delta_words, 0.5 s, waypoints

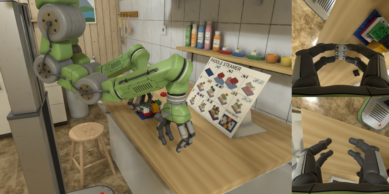R 90 405 611, 0 100 0, -70 0 71, 42, tips 19 -29 147, 18 29 147, -18 29 146, -18 -29 146. L -31 417 909, 1 100 -1, 52 1 86, 26, tips 18 22 130, 18 -20 129, -18 -20 130, -18 21 130. Base. Camera 1360, -1 36 93, 100 2 0

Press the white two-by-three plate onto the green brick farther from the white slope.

R right 0 close 1t500499500i500500500m500500500r500500500 L right 5 up 4 away 94 ccw 49 close 14t500495498i500510495m500511495r500489495
